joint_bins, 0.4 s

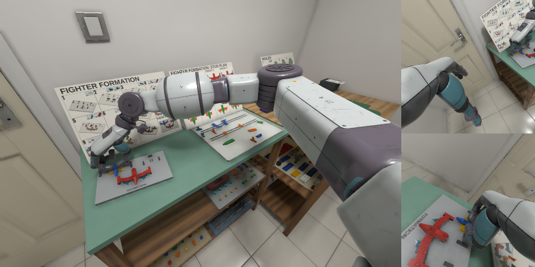R joints 128 39 -99 98 113 -47 -34, 741 4 21, -1 5 -100, 12 99 5, 2, tips 24 42 133, 27 73 136, 8 54 82. L joints 117 86 -52 137 82 -87 51, 541 346 244, 0 0 -100, -100 0 0, 119, tips 22 14 152, 30 -130 154, 6 -130 154. Torso joints 283. Base. Head -34 36. Camera 250 -49 448, 68 -45 -58, -55 -83 0

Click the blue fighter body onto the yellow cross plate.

138 124 116 131 118 130 143 1 128 132 128 129 129 128 128 128 128 124 127 131 128 127 128 128 255 128 128 128 128 128 128 128 128 128 130 128 128 128 128 128
